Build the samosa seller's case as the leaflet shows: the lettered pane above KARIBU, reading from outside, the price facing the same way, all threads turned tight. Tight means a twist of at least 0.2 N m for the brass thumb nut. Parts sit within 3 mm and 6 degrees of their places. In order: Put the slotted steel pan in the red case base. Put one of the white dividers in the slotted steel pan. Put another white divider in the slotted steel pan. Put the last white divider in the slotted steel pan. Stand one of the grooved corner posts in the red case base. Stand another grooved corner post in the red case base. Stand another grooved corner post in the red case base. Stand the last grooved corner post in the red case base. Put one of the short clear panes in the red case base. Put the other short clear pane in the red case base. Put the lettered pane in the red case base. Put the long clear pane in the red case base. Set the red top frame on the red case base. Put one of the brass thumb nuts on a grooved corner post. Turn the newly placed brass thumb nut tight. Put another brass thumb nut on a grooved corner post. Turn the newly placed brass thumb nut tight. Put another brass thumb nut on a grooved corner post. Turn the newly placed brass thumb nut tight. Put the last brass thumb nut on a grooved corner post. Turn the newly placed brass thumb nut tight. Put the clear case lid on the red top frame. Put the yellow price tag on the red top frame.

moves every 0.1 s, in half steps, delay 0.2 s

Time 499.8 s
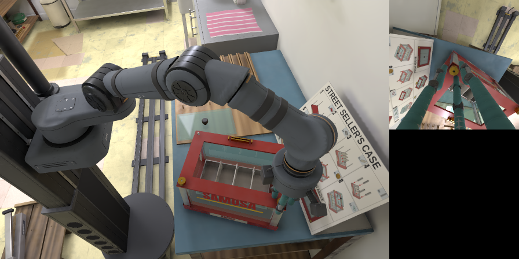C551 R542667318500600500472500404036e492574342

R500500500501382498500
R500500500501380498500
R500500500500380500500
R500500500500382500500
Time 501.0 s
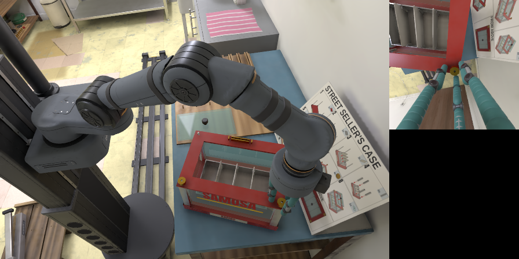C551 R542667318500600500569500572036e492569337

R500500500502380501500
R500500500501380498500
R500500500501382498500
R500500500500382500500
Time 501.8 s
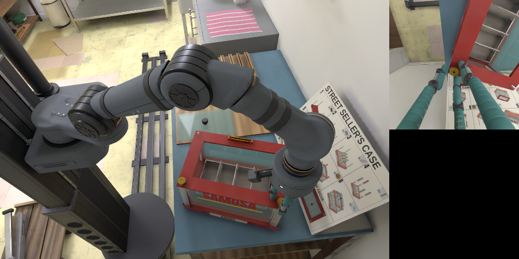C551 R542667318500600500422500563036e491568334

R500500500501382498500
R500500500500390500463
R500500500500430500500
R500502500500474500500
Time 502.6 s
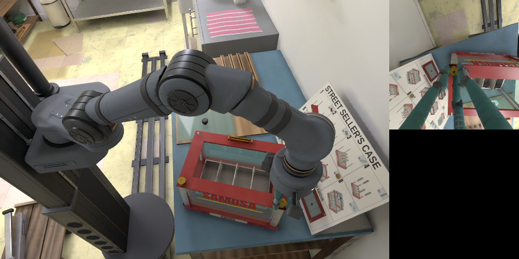C551 R542667318500600500413500450023e490569332

R499500502500548500500
R499500502500594500500
R499500502500614500500
R500500500500618500500
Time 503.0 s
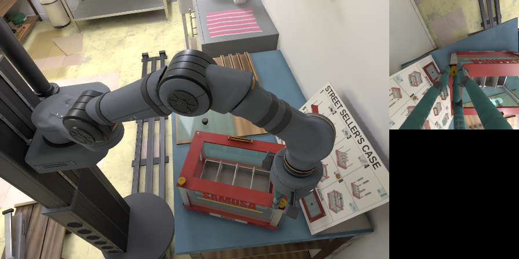C551 R542667318500600500407500464022e490569332

R500500500502620501500
R500500500502620501500
R500500500499620502500
R500500500499618502500
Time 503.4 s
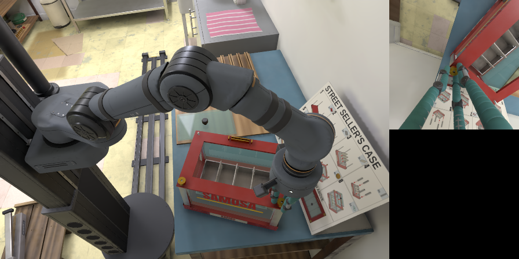C551 R542667318500600500412500548022e491569333

R500500500499618502500
R498500499500620500500
R498500499500620500500
R498500499499620502500
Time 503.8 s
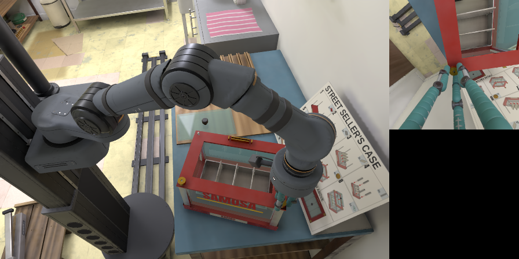C551 R542667318500600500481500598022e491569335

R498500499499618502500
R497500500499620502500
R497500500500620500500
R497500500499620502500
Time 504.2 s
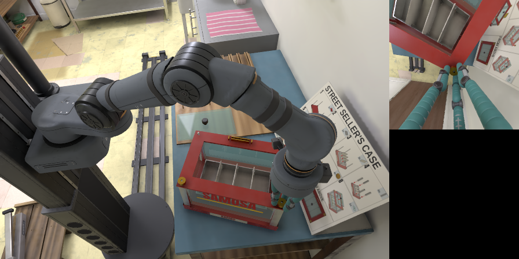C551 R542667318500600500564500577022e492569337

R497500500499618502500
R497502500499618502500
R497502500499620502500
R497502500499620502500
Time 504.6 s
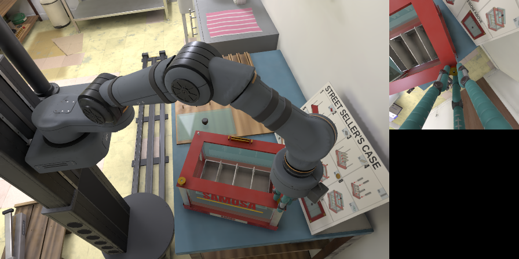C551 R542668318500600500599500488022e492570339

R497502500499618502500
R497502500499618502500
R499502502500620503500
R499502502500620503500
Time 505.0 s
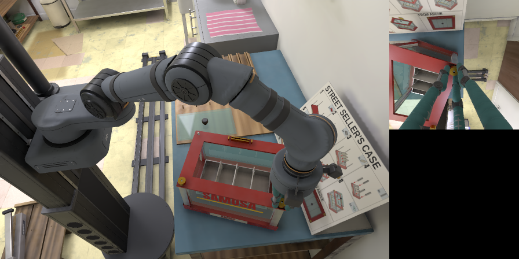C551 R542668318501600500554500416022e492572341

R499502502499620502500
R499502502499610502515
R499502502499570502500
hold
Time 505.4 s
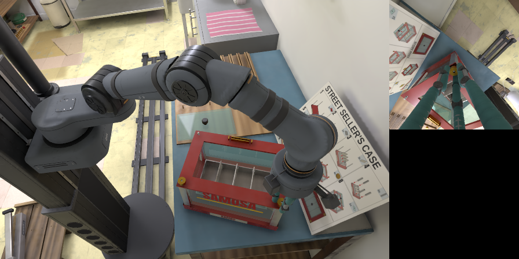C551 R542668318500600500479500402022e492574342

R500500500500504500500
hold
hold
hold
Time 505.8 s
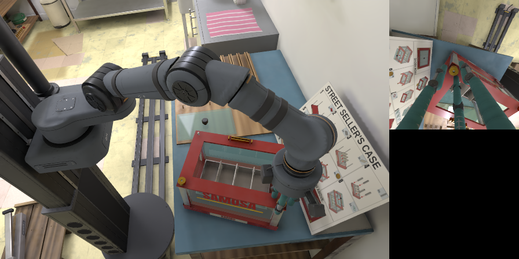C551 R542668318500600500449500414037e492575343

hold
R500498500500452500500
R500498500500404500500
R500500500500384500500
R500500500501382498500
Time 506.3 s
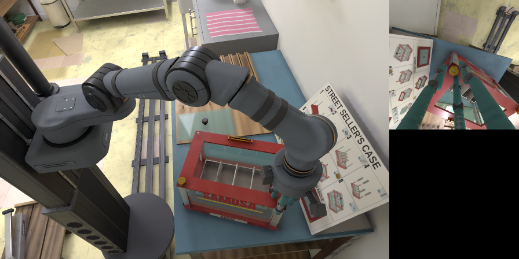C551 R542668318500600500461500408037e492575343

R500500500501384498500
R500500500501384498500
R500500500500384500500
R501500498500384500500
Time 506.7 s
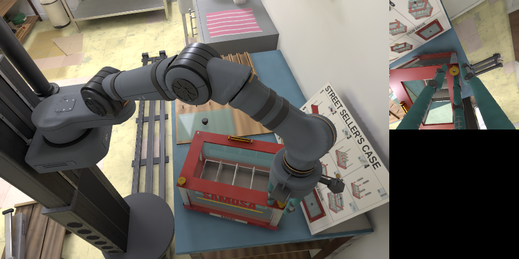C551 R542668318500600500545500411037e492572341

R500500500502384501500
R500500500503384500500
R500500500501384498500
R498500499501384498500
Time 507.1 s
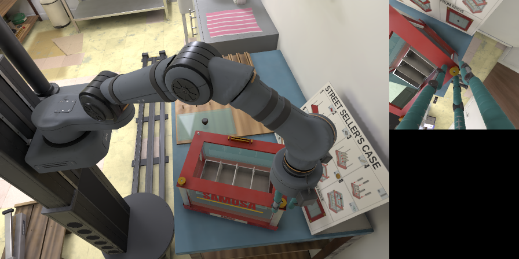C551 R542668318500600500597500476037e492571339

R500500500500384500500
R500500500500384500500
R500500500503382500500
R500500500503384500500
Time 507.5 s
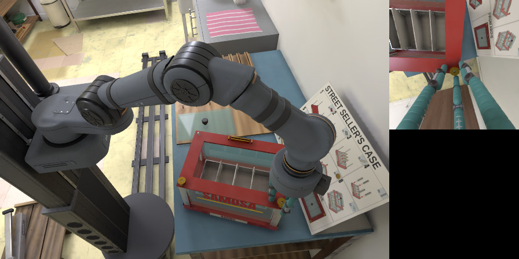C551 R542668318500600500574500567037e492569337

R500500500500384500500
R500500500500384500500
R500500500501384498500
R500500500501392498462
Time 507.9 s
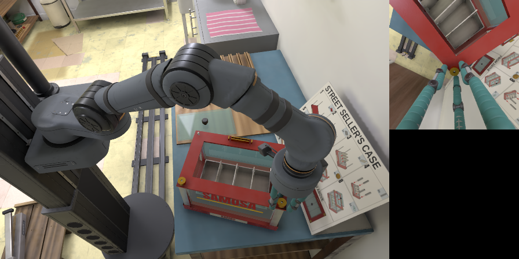C551 R542668318500600500508500600037e492569335

R500500500500432500500
R500500500
R500500500500496500500
hold
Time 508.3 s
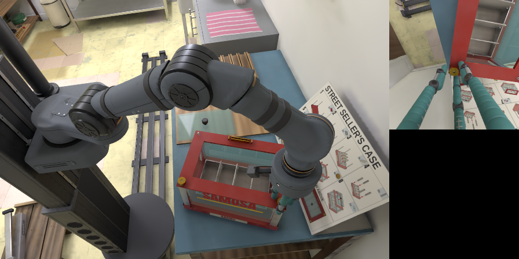C551 R542668318500600500440500580032e491568334

hold
hold
hold
R497500500502510501500
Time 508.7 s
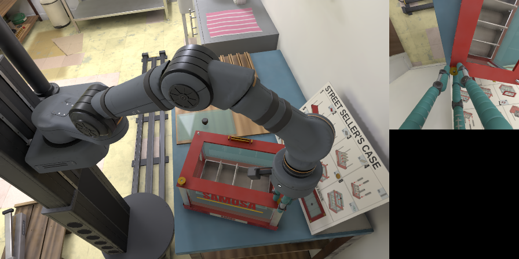C551 R542668318501600500438501578022e491568334

R497500500502550501500
R497500500500592503500
R497500500499612502500
R497500500499618502500
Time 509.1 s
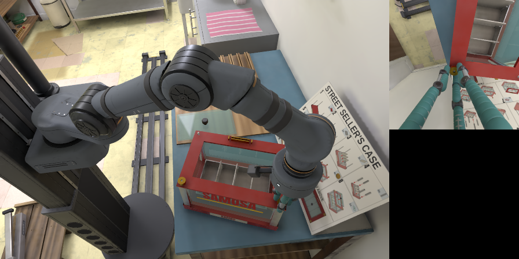C551 R542668318501600500459500591022e491569334

R497500500500618500500
R499500502500618500500
R499500502499616502500
R499500502499616502500
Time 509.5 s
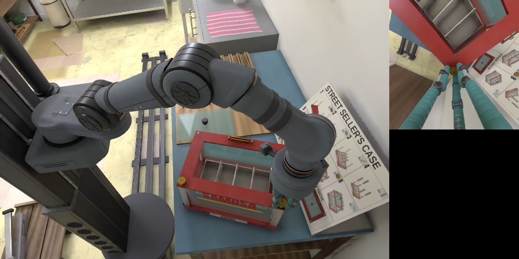C551 R542668318500600500532500595022e492569336

R499500502500618500500
R499500502500618500500
R499498502500616500500
R499498502500616500500
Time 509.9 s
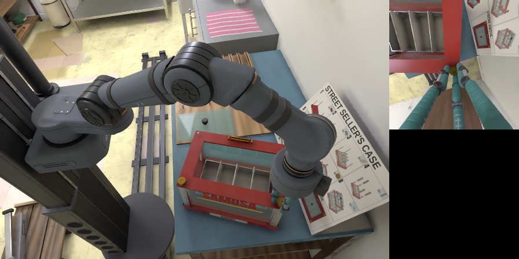C551 R542668318500600500593500536022e492570338

R499498502499616502500
R499498502499618502500
R500498500500618500500
R500500500500620500500
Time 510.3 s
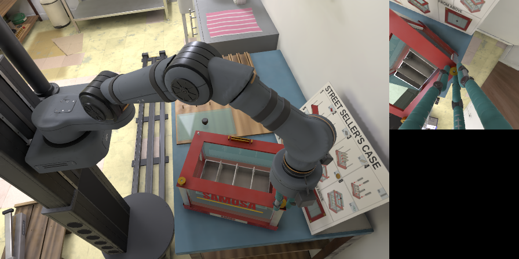C551 R542668318500600500589500453022e492571340

R500500500499622502500
R497500500499622502500
R497500500500622500500
R499500504500616500500
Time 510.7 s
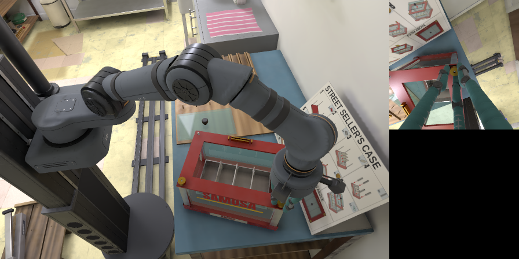C551 R542668318500600499524500403023e492573342

R500500500500576500500
R498500499502532501500
R497498500502510501500
hold
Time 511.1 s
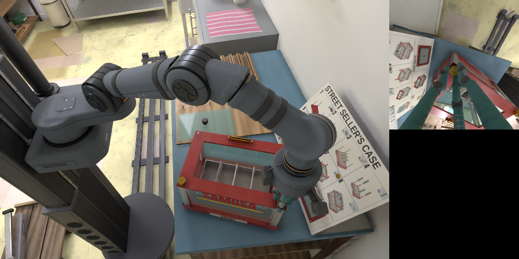C551 R542668318501600500452500412022e492575343

hold
R497498500500500500514
hold
hold
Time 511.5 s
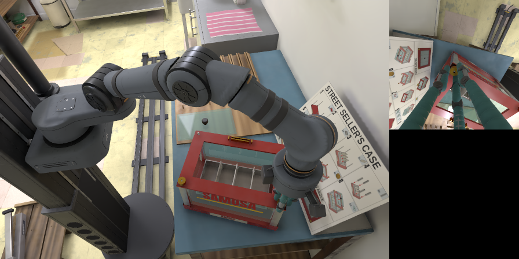C551 R542668318500600500450500414022e492575343

hold
R502502501
hold
hold
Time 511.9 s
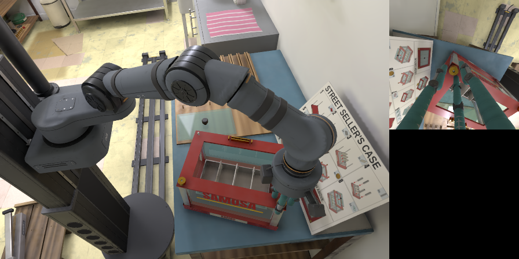C551 R542668318500600500450500414036e492575343

hold
R500500500500452500500
R500500500500404500500
R500500500500384500500
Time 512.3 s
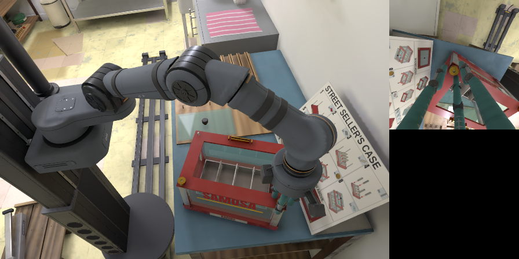C551 R542668318500600500453500412036e492575343

R500500500500382500500
R500500500501382498500
R500500500503390500463
R498498499500432500500
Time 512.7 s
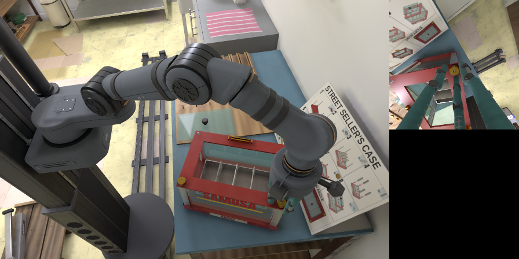C551 R542668318500600500536500407036e492573342

R500500500500474500500
R502500501
hold
hold
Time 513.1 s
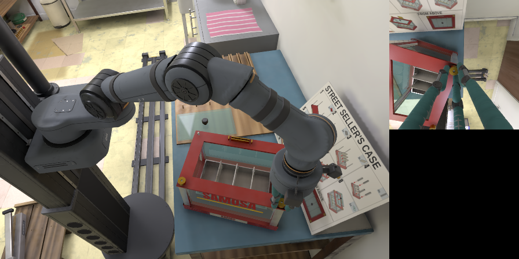C551 R542668318500600500571500430024e492571340

hold
hold
R499500502500510500500
R499500502500550500500
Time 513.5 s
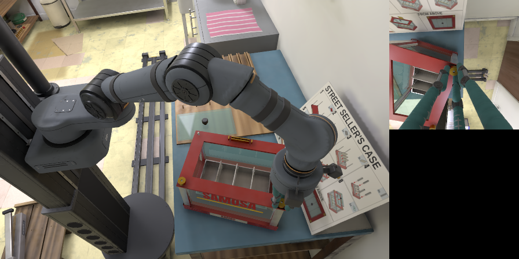C551 R542668318500600500571500429022e492572340

R499500502500594500500
R497500503500618500500
R502500501499624502500
R500500500500626503500
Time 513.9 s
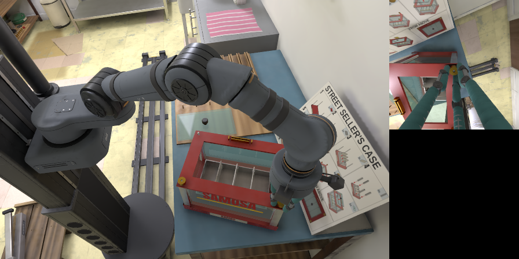C551 R542668318501600500535500406023e492572341

R496500502502618501500
R500500503501576498500
R500500500
R498500499500510500500
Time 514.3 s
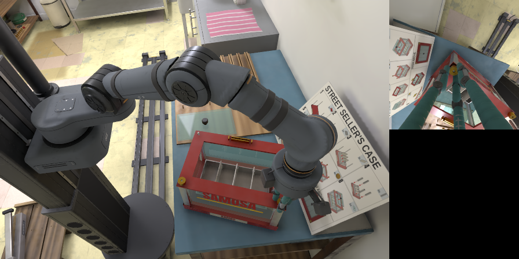C551 R542668318500600500456500410023e492575343

hold
hold
R497500500502500501514
hold
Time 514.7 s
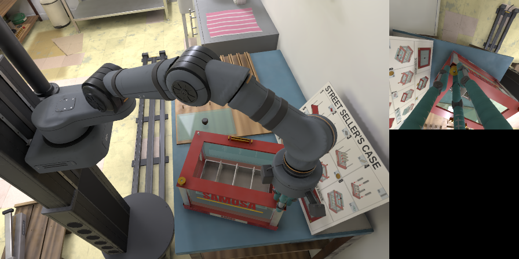C551 R542668318501600500450500413022e492575343

hold
hold
hold
hold
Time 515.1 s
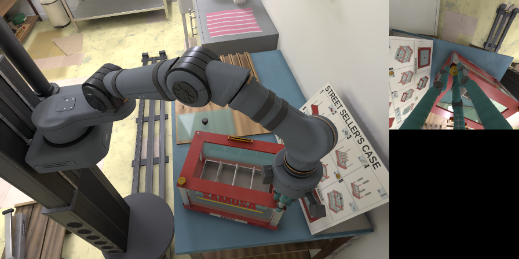C551 R542668318500600501450501413023e492575343

hold
hold
hold
hold
R500500500498452499500
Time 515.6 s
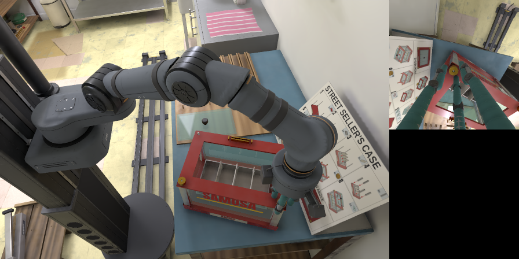C551 R542668318500600501450501413036e492575343

R501500498498402499500
R500500500500382500500
R500498500500380500500
R500500500501380498500
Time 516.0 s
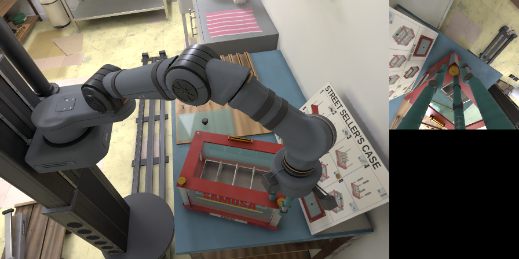C551 R542668318500600500493500400036e492574342

R500500500501380498500
R500500500500382500500
R501500498500382500500
R500500500502380501500
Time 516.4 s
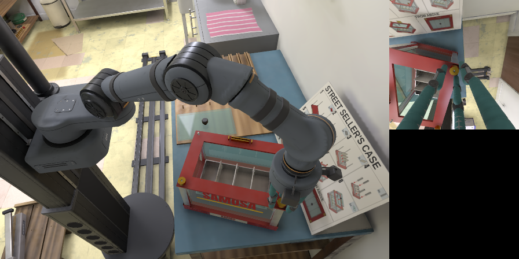C551 R542668318500600500573500432036e492571340

R500498500503382500500
R500500500501380498500
R500500500501382498500
R502500501500382500500
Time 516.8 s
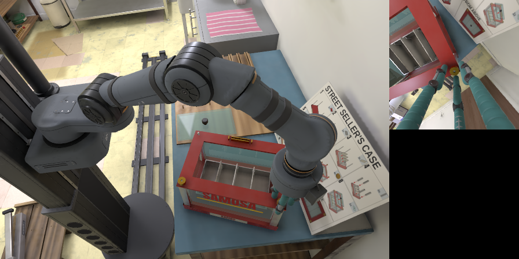C551 R542668318500600500597500525036e492570338

R500500500500380500500
R500500500503380500500
R498500499503382500500
R498500499500382500500
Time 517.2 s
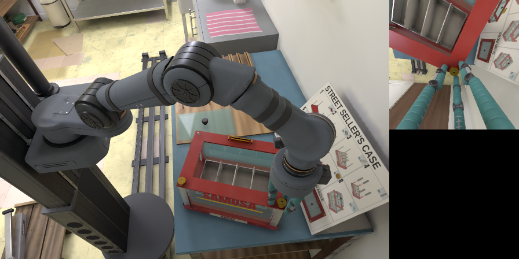C551 R542668318500600500552500586036e492569337

R500500500500380500500
R502500501500382500500
R500500500501382498500
R500500500503380500500
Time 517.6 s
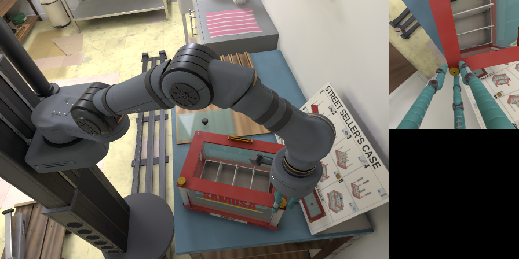C551 R542668318500600500467500594036e491569335

R498500499502382501500
R500500500500382500500
R500500500501380498500
R500500500501380498500
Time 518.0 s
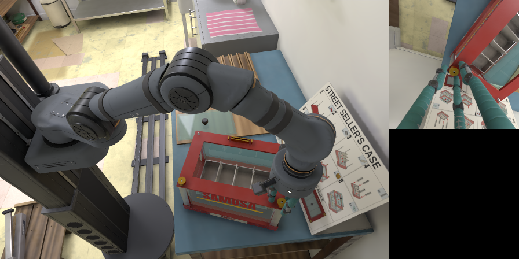C551 R542668318500600500406500534036e491569333

R500500500500390500463
R500500500500430500500
hold
R500500500500496500500
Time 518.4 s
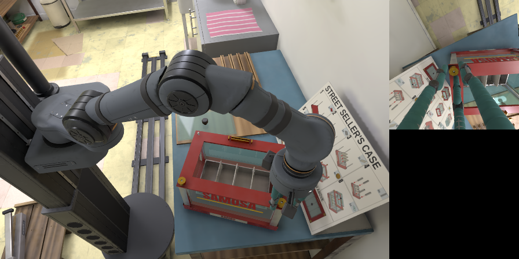C551 R542668318500600500411500455032e490569332

hold
hold
R500500500500510500500
R498500499500550500500
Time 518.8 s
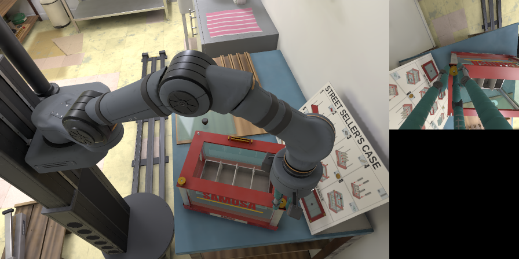C551 R542668318500600500413500450023e490569331

R498500499500596500500
R498500499499620502500
R496500499502628501500
R497500503502626501500
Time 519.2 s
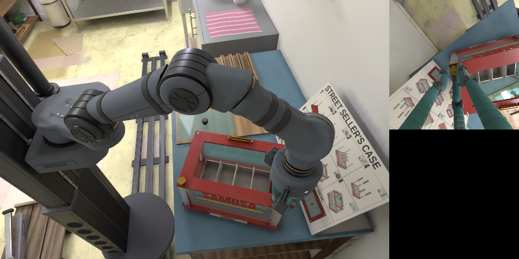C551 R542668318500600500400500502023e490569332

R500500500499626502500
R498500499500628503500
R496500502502628501500
R500500503498626499500
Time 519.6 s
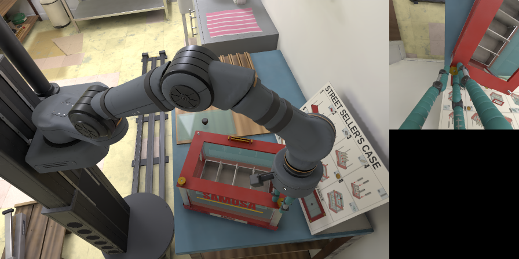C551 R542668318500600499430500572023e491569334

R498500499499626502500
R497500500502630501500
R499498502500628500500
R500498500499628502500
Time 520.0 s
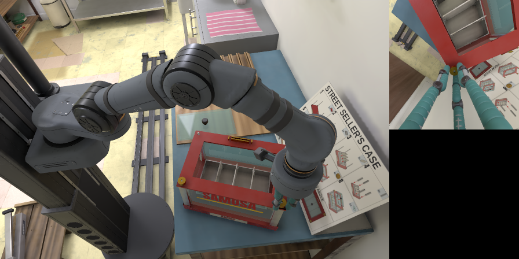C551 R542668318500600500511500599023e491569335

R497500500499628502500
R497498503500626500500
R500498500500626500500
R498500499502628501500
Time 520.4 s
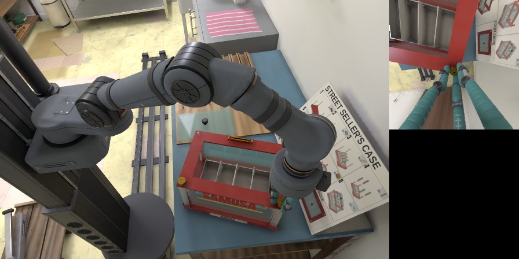C551 R542668318500600500584500554024e492569337

R496500502500630500500
R500500503499628502500
R498500499500626503500
R497500503502626501500
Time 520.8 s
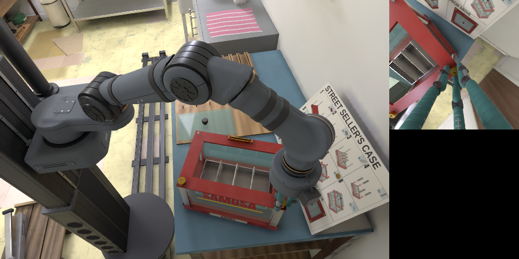C551 R542668318501600499595499469024e492570339

R500498503497628500500
R500500500499628502500
R497500500502626501500
R499500504500628500500
